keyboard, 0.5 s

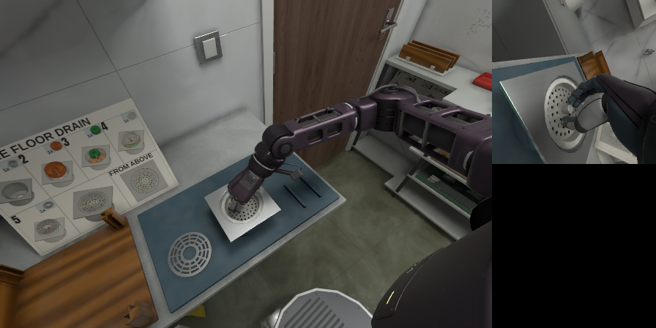R -56 528 299, -26 96 13, -64 -7 -77, 24, tips 13 21 105, 19 58 105, 6 57 105, -8 34 51, -18 33 48. Base. Camera 1512, -7 77 63, 100 9 0

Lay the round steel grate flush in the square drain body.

> d1 r38 x1 ring 0 1 4 little 0 0 1
